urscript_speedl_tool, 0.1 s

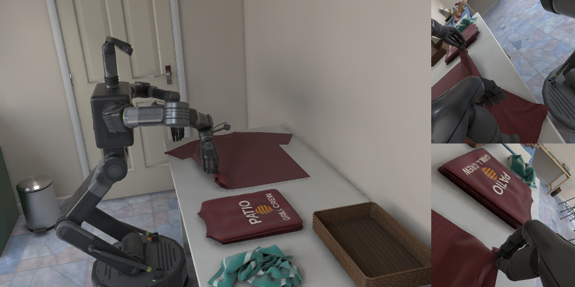R -57 786 1603, 0 100 1, 18 1 -98, 0, tips 14 41 124, 19 53 126, 5 46 123, -12 47 122, -27 49 110. L -275 778 2039, -1 100 0, -19 0 98, 62, tips 15 -8 124, 21 -86 125, 4 -85 125, -13 -86 121, -28 -88 109. Base. Camera 1667, -2 38 93, 100 7 0

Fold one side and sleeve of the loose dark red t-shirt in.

speedl(in_tool([0.000, 0.000, 0.000, 0.00, 0.00, 0.00]), a=5) # right
rq_move(255) # right
set_thumb([0.000, 0.000, 0.000]) # right
set_index([0.000, 0.000, 0.000]) # right
set_middle([0.000, 0.000, 0.000]) # right
set_ring([0.000, 0.000, 0.000]) # right
set_little([0.000, 0.000, 0.000]) # right
speedl(in_tool([0.008, -0.001, 0.027, 0.00, 0.00, 0.00]), a=5) # left
rq_move(89) # left
set_thumb([0.000, 0.000, 0.000]) # left
set_index([0.000, 0.000, 0.000]) # left
set_middle([0.000, 0.000, 0.000]) # left
set_ring([0.000, 0.000, 0.000]) # left
set_little([0.000, 0.000, 0.000]) # left
set_base([0.000, 0.000, 0.00])
